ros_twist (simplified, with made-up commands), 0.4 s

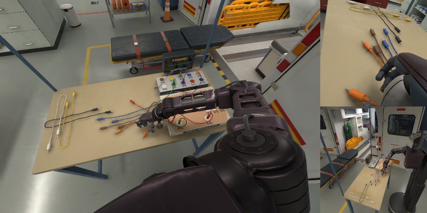R 372 -88 885, -24 26 -93, 78 62 -3, 25, tips 13 14 91, 13 65 91, 5 37 63, -8 34 56, -18 33 50. Base. Head -28 57. Camera 112 -36 1494, 48 -25 -84, -47 -88 0

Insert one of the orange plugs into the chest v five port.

twist: {linear: {x: 0.004, y: 0.004, z: -0.025}, angular: {x: 0.40, y: 0.27, z: 0.17}}
gripper: {position: 0.025}
thumb: {thumb_x: 0.000, thumb_y: 0.000, thumb_z: 0.000}
index: {index_x: 0.000, index_y: 0.000, index_z: 0.000}
middle: {middle_x: 0.000, middle_y: 0.000, middle_z: 0.000}
ring: {ring_x: 0.000, ring_y: 0.000, ring_z: 0.000}
little: {little_x: 0.000, little_y: 0.000, little_z: 0.000}
cmd_vel: {linear: {x: 0.000, y: 0.000}, angular: {z: 0.000}}
head: {pan: 0.00, tilt: 0.00}
